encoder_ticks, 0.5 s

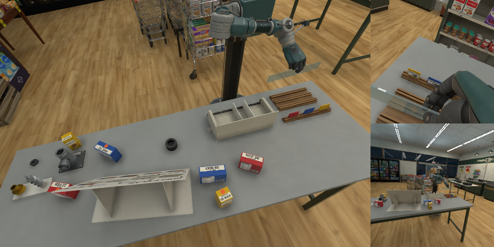R joints 107 25 -104 122 55 -68 115, 473 101 994, 3 33 -94, 100 0 3, 0, tips 15 39 124, 24 52 125, 6 53 125, -10 42 56, -22 41 51. Torso joints 655. Base. Camera 1147 -572 1603, -63 4 -78, 20 97 -11
3265,2329,865,3440,2677,1277,3356,0,15,39,124,24,52,125,6,53,125,-10,42,56,-22,41,51,655,0,0,2048

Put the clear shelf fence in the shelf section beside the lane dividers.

3265,2329,865,3440,2677,1277,3356,0,17,52,119,22,46,123,5,46,122,-11,42,56,-21,41,51,655,16,-109,2051
